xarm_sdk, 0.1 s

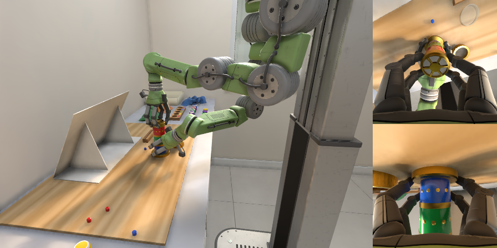R 504 -84 836, 68 -40 -61, 50 87 0, 80, tips 19 -48 146, 18 48 147, -18 35 147, -18 -33 147. L 496 -79 961, -1 0 -100, -39 -92 0, 42, tips 19 29 146, 18 -29 146, -18 -26 146, -18 27 146. Base. Camera 232 729 1260, 16 -93 -34, -99 -16 -2
right.set_servo_cartesian([504.1, -84.1, 836.1, 179.9, 52.3, 149.8])
right.set_gripper_position(542)
right.move_thumb(19.1, -48.2, 146.4)
right.move_index(18.4, 48.2, 146.6)
right.move_middle(-18.4, 35.0, 146.7)
right.move_ring(-18.4, -33.5, 146.7)
left.set_servo_cartesian([495.9, -78.7, 960.9, 179.9, 0.3, -22.7])
left.set_gripper_position(284)
left.move_thumb(19.1, 29.3, 145.8)
left.move_index(18.4, -28.8, 145.9)
left.move_middle(-18.4, -25.8, 145.9)
left.move_ring(-18.4, 27.0, 146.0)
base.move(0.0, 0.0, 0.0)

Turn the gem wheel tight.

right.set_servo_cartesian([503.9, -84.4, 834.5, 180.4, 52.1, 150.8])
right.set_gripper_position(440)
right.move_thumb(18.1, -41.2, 146.4)
right.move_index(18.4, 33.2, 145.6)
right.move_middle(-18.4, 31.0, 145.7)
right.move_ring(-18.4, -29.4, 145.7)
left.set_servo_cartesian([497.5, -79.6, 960.3, 179.8, 0.1, -23.2])
left.set_gripper_position(197)
left.move_thumb(20.1, 29.3, 145.8)
left.move_index(18.4, -27.8, 145.9)
left.move_middle(-18.4, -24.8, 145.9)
left.move_ring(-18.4, 26.0, 146.0)
base.move(0.0, -0.2, 0.0)
